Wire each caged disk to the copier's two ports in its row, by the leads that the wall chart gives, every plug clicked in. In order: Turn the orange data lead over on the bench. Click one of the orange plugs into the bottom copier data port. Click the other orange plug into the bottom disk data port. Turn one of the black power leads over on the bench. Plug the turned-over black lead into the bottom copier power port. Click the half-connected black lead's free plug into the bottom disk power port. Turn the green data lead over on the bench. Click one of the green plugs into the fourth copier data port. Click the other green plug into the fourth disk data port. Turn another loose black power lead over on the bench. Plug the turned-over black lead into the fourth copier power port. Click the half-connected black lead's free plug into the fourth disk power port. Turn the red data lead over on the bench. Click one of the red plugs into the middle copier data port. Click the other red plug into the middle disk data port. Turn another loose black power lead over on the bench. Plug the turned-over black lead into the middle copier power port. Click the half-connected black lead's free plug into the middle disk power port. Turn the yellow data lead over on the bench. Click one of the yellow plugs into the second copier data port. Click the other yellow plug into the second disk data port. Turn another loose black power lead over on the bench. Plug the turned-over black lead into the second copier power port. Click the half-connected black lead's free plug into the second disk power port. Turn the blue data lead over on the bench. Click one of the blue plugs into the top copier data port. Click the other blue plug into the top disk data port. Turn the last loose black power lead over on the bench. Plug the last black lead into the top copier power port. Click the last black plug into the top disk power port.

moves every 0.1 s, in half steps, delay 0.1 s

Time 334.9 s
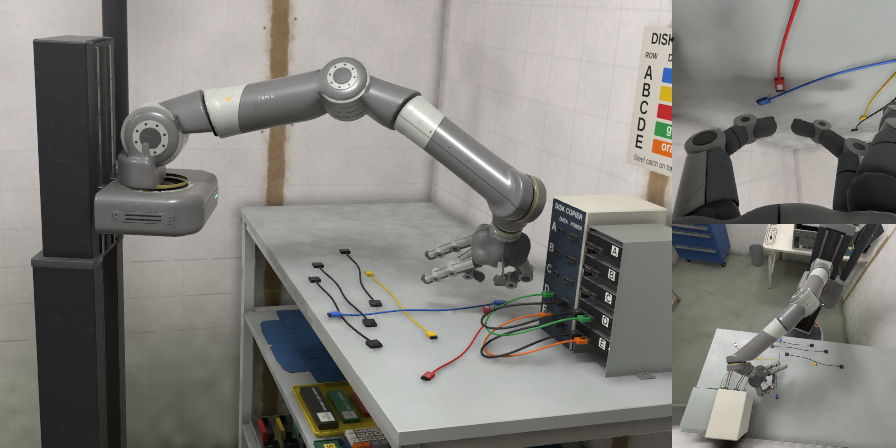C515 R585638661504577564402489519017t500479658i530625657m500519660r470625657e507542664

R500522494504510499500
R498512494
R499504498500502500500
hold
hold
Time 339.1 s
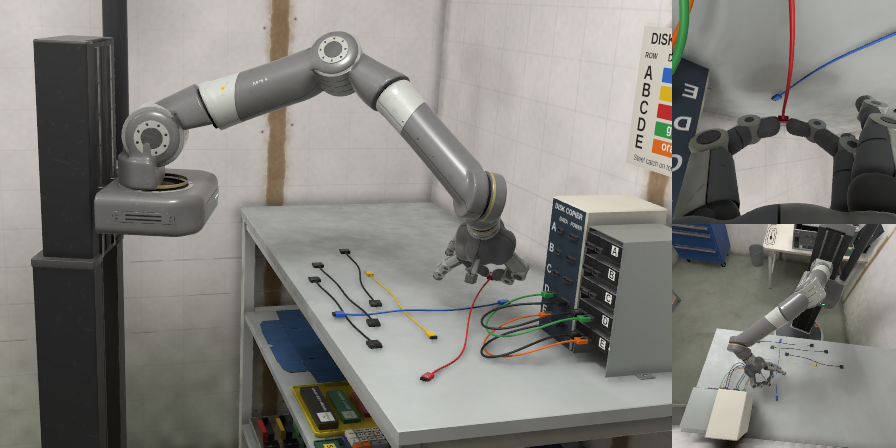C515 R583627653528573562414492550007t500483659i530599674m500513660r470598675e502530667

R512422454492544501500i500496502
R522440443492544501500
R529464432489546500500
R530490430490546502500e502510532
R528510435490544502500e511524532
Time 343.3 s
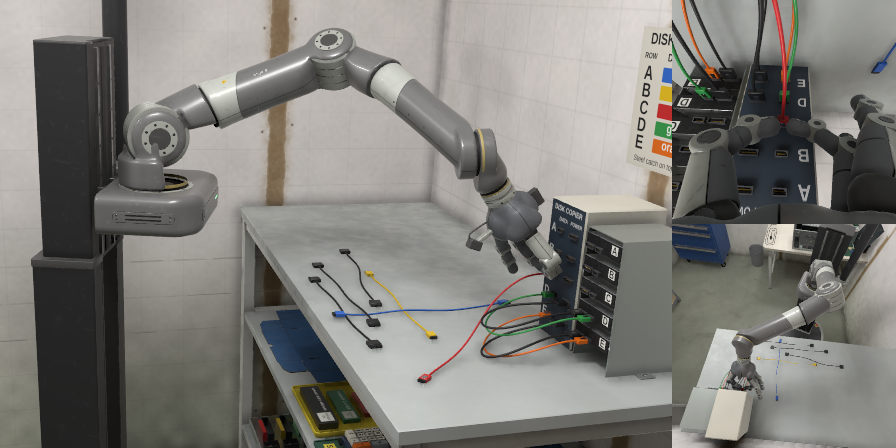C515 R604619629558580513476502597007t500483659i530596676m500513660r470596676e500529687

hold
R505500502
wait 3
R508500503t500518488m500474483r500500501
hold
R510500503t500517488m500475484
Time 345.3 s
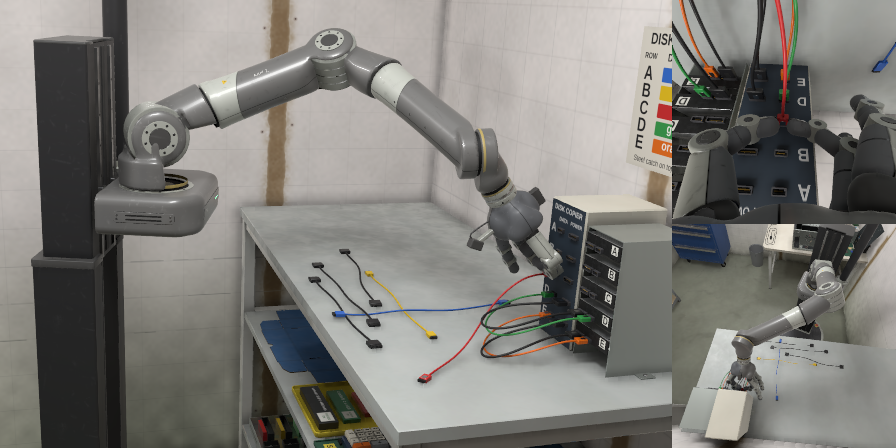C515 R605619629558580513476502597010t500481659i530595676m500515660r470595677e500529687

Rt500499499i500517491r500517490
Ri500516490r500516489
R496498500i500514490r500512491
R490496497501498497500i500511491m500501500r500511491
R484494493501498493500r500508494
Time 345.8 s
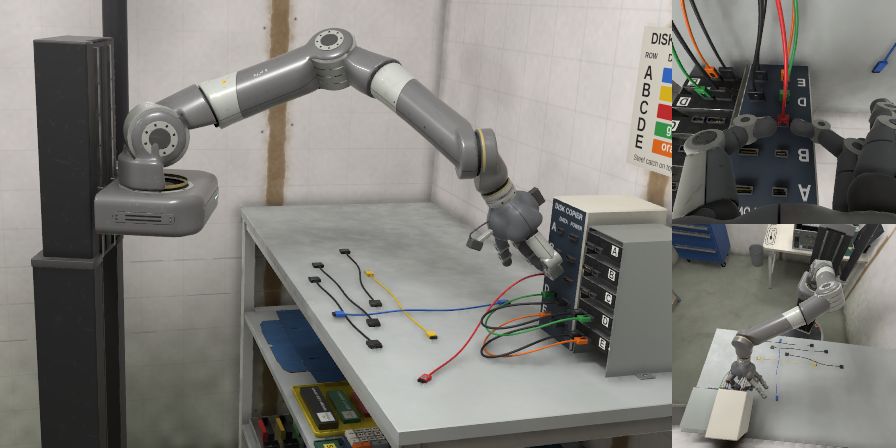C515 R604618629558580513476502597017t500478658i530619662m500518660r470618662e499528687

R477492492504496490500i500504496
R478494494504496490500
R484494493503496492500
R492498497503498497500
hold
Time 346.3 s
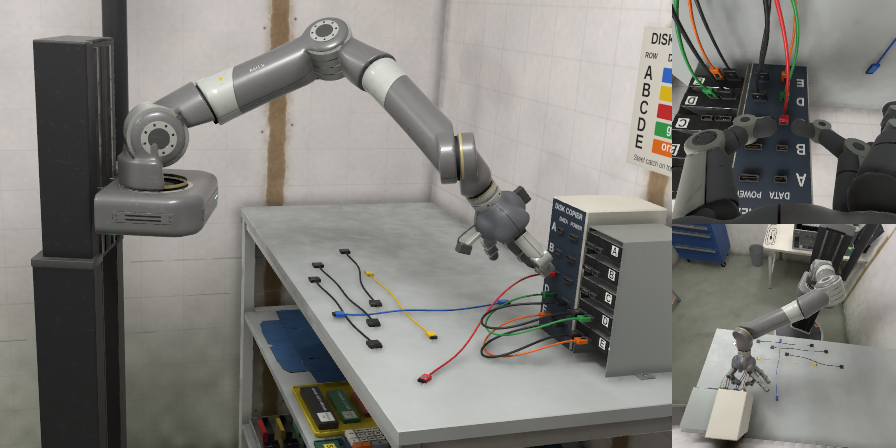C515 R599616627564575518473501596017t500478658i530624657m500519660r470625657e498523684

hold
R503506503t500502499i500500501m500497499
R506510504t500506497i500498503m500491496r500497502
R506512504t500503499i500499501m500496498r500499500e507514506
R506512504t500506497i500496503m500492496r500496503
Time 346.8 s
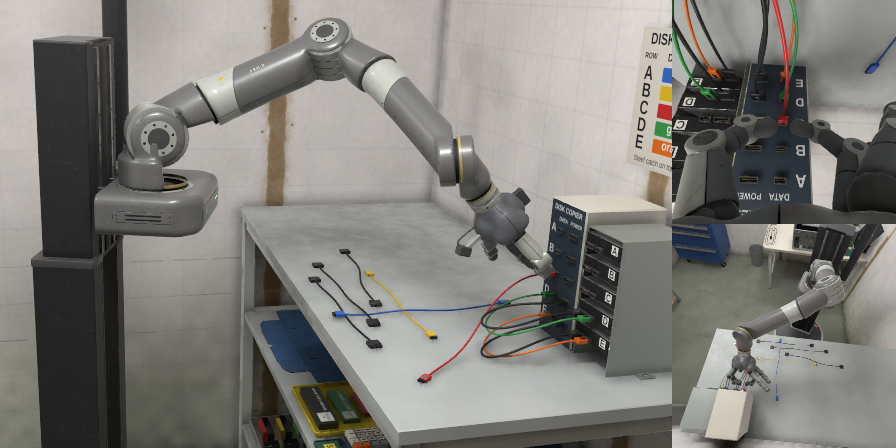C515 R600618628564575518473500596009t500481657i530624657m500514658r470622659e498525685

R503510503t500499501i500502498m500501502r500503498
R503506501t500505498i500502498m500491497r500498502
R502504499t500501502i500506494m500502503r500502498
R503506501t500504499i500503497m500495498r500498501
R501508502t500499502i500505496m500505503r500503497
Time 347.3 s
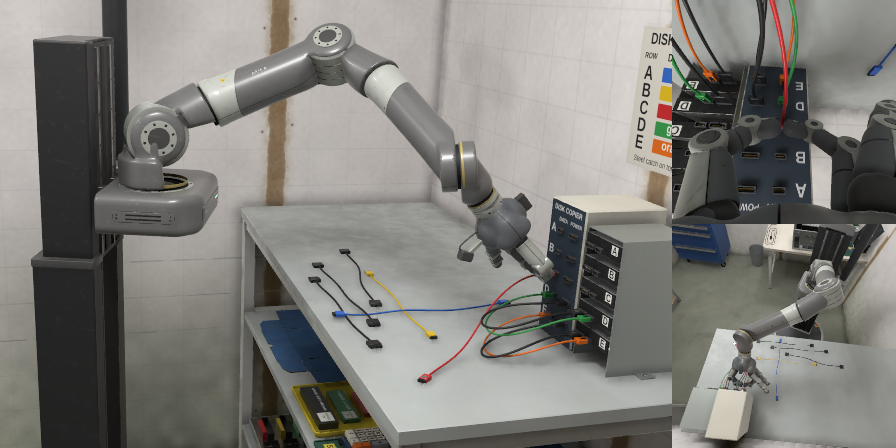C515 R601620628564575518473500596000t500485656i530619662m500508657r470622659e499527685

R500506500t500499501
hold
Rt500499501i500504496
R504500500
R508500503i500503497
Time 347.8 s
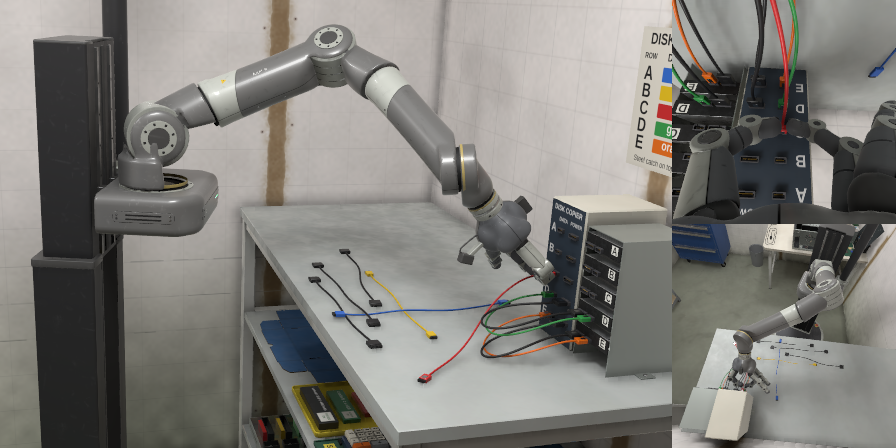C515 R601621629564575518473500596005t500484658i530622659m500513660r470624657e500528685

R510500503i500503497
R510500504
R511500506
R513500506
Ri500503497
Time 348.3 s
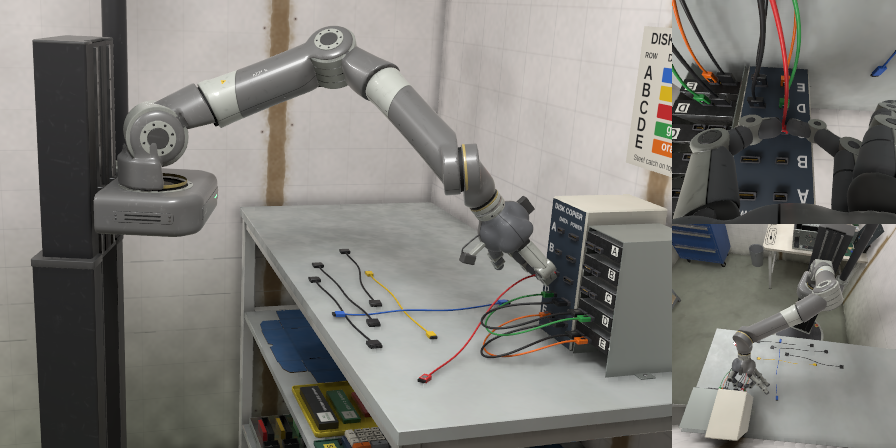C515 R602621628564575518473500596005t500485657i530621661m500513659r470624657e500528684

hold
Rt500498502
Ri500503497
Rt500498503m500501502
Ri500503497
R512498508i500503497
Rt500497503i500503497
R513496510i500503497
R513496512t500497504i500504496
R513496512t500496504
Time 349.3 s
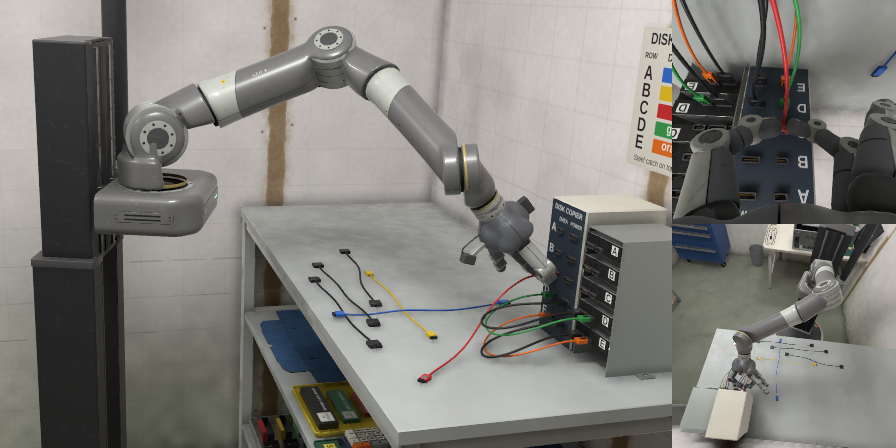C515 R602621628564575517473500596005t500485657i530616665m500513660r470624657e500528685

Ri500506495
hold
hold
R510498509i500505496
R507498506t500495504i500505496
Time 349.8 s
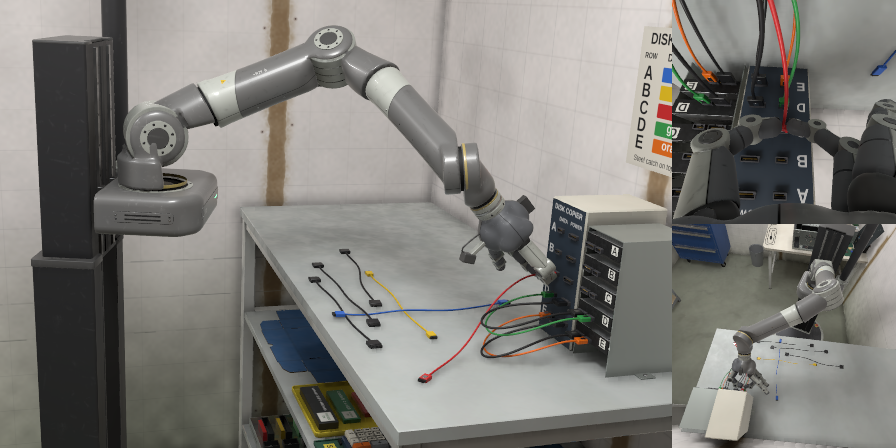C515 R602621629564575517473500596005t500485658i530618662m500513661r470624657e500528685

R501498504i500505496
R494496500t500491503i500504496m500504499
R490488497t500489503i500503497m500505499
R487482494t500492500
R490482496t500499498
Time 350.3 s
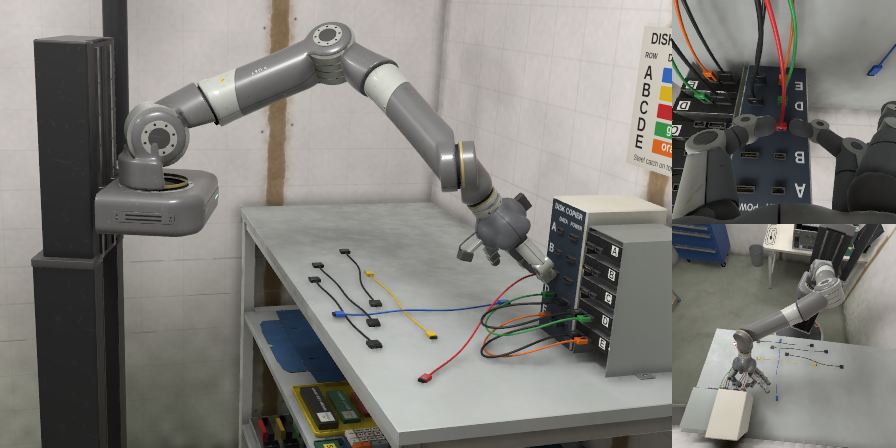C515 R600619629564575518473500596018t500477661i530624658m500517660r470624657e499526685

R493488499t500503497
R497494499
hold
hold
Rt500501500
R498498501
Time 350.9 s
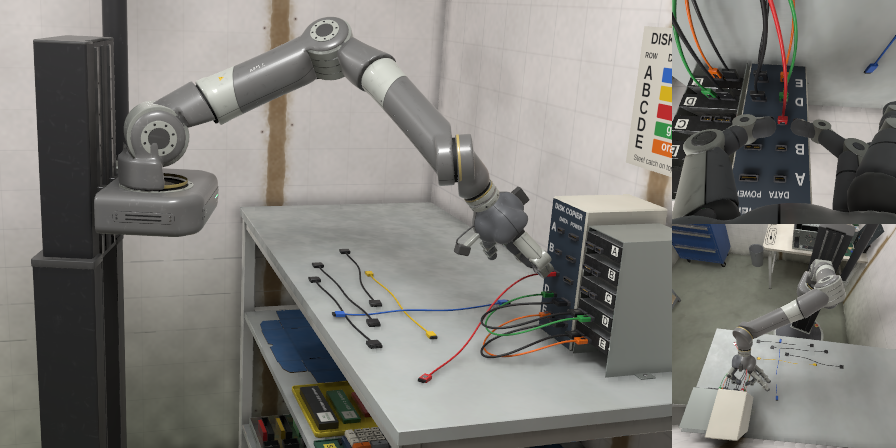C515 R599617628564575518473500596017t500478658i530625657m500519660r470624657e498524685

R493490499
R484478493499498503500
R469466487497494510500
R456462477495488519500e489478489
R447470465492482529500e496488480
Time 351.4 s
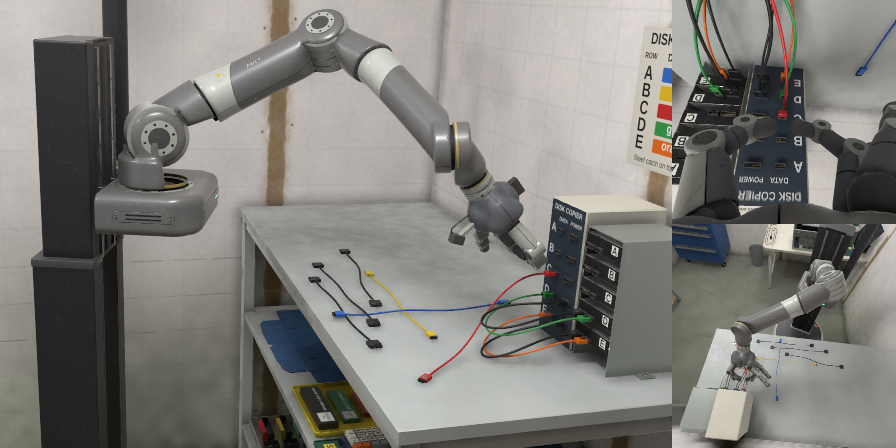C515 R594611626560578519470501595017t500479658i530625657m500519660r470624657e496520684

R440484457488478539500
R438500447486476545500
R439516440483476548500
R443530439480474547500
R447536439479474545500
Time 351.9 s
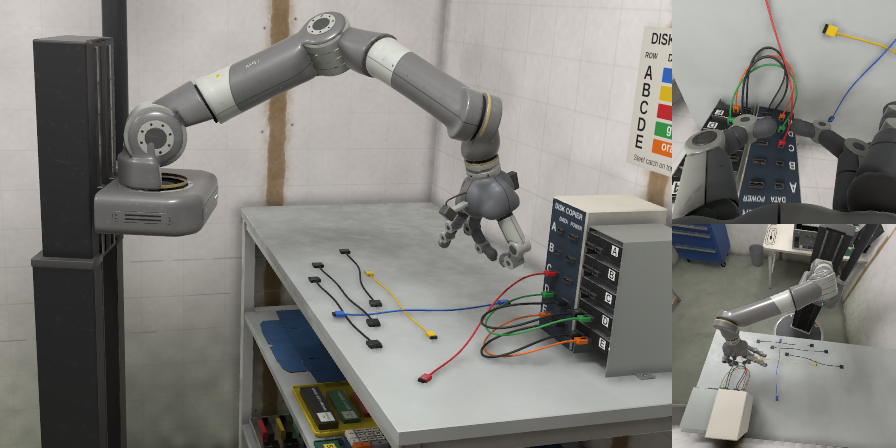C515 R575612611518597514448498585017t500479658i530625657m500519660r470624657e499523674

R449540439477474544500
R449544439474474543500
R451546442472474542500
R450546445470474542500
R452546450466474539500
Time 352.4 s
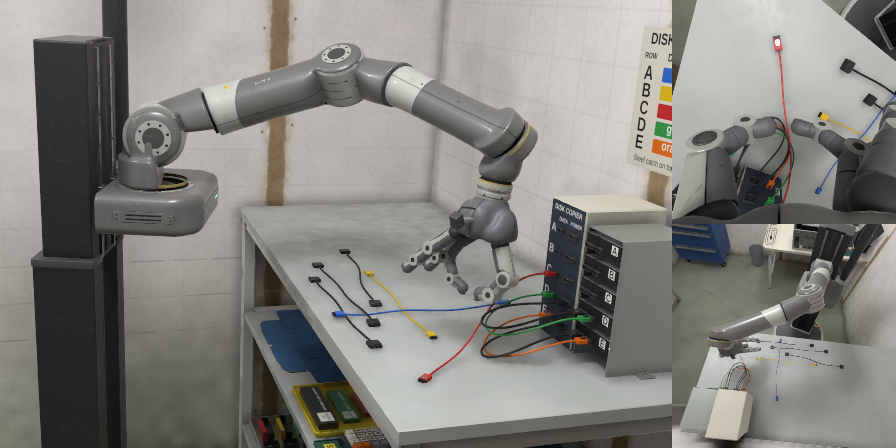C515 R560623594479597489430493571017t500479658i530625657m500519660r470624657e505539670

R456550455466474538500
R462552464466476533500
R466552469469478530500
R470550473473482524500
R475546476479486517500
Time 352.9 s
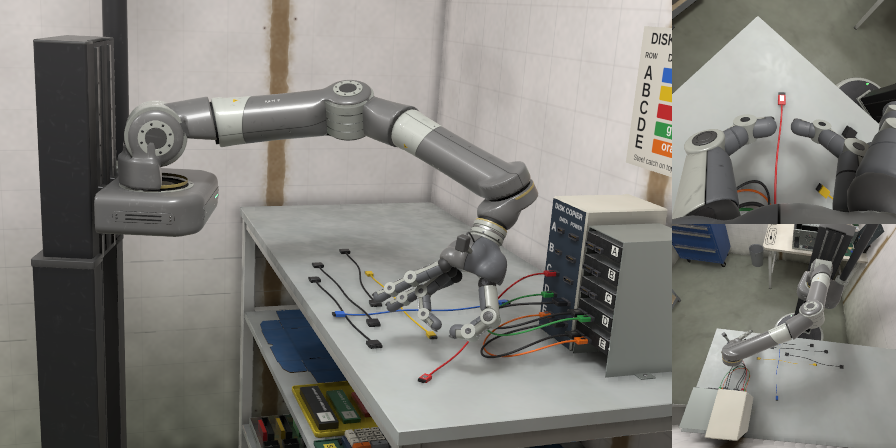C515 R550637583459580456419489557017t500479658i530625657m500519660r470624657e509557679

R482534483487492510500
R488522492493496505500
R494510496
R497504499
hold
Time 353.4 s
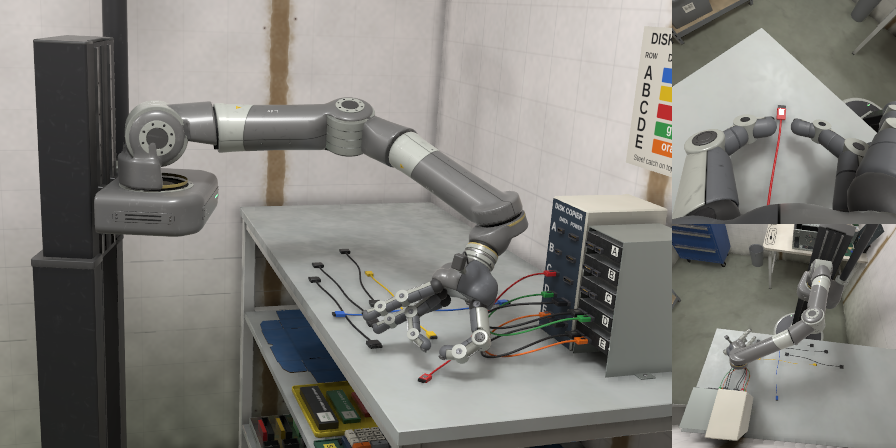C515 R547642580457575450417489555017t500479658i530625657m500519660r470624657e509562681

hold
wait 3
R495508493
R491520489500502500500
R488530487
R492532490
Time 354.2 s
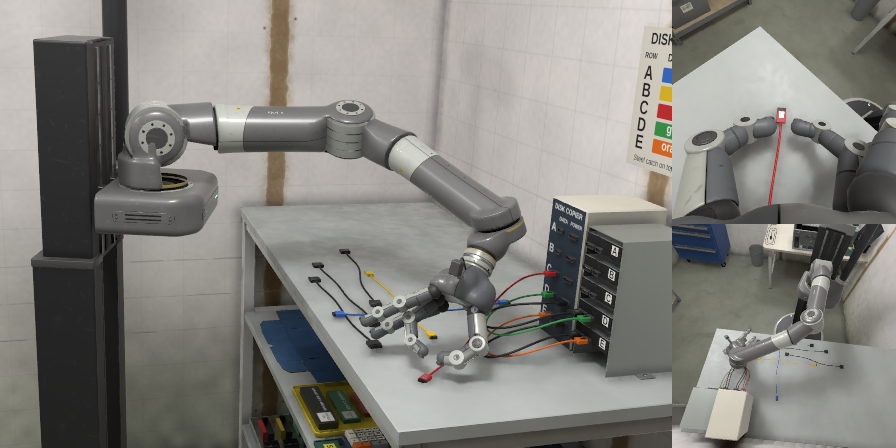C515 R545646578456575450418489555017t500479658i530625657m500519660r470624657e509565680

R494526496
R499518498
R500510500
hold
hold
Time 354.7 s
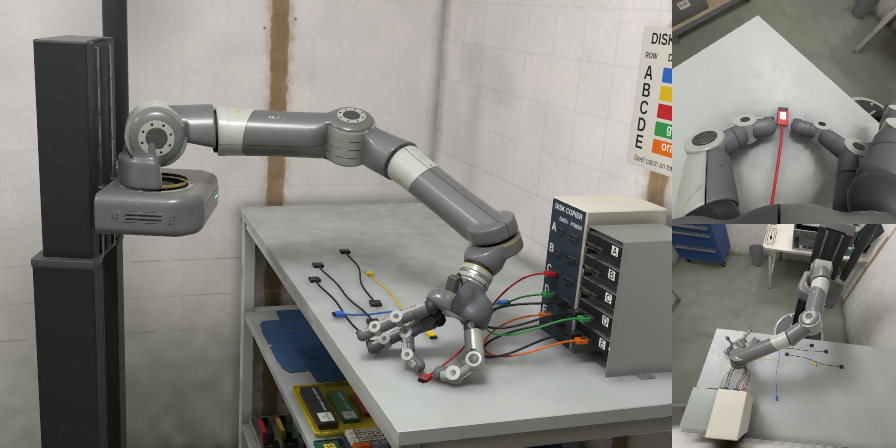C515 R545650578456575450418489555017t500479658i530625657m500519660r470624657e509567679

Rt500504500m500496500
Rt500505500m500495500
Rm500495500
Rt500504500m500495500
Rt500504500m500495500
Rt500500499i500499501m500497498r500499501
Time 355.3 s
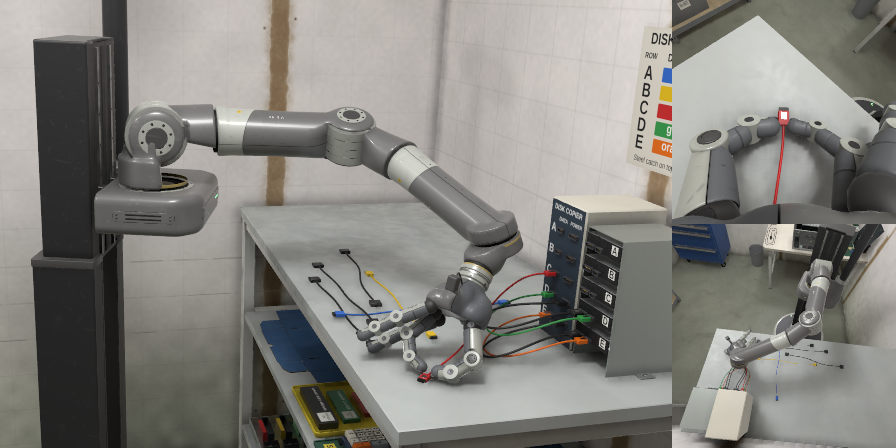C515 R545650578456575450418489555008t500483659i530625657m500514661r470624657e509567680

Rt500503496i500494505m500491494r500497503
Rt500507495i500493506m500486491r500494505
R499500498t500508495i500492506r500492506
Rt500509495i500492506m500486492r500492506
Rt500510495i500492506r500492506
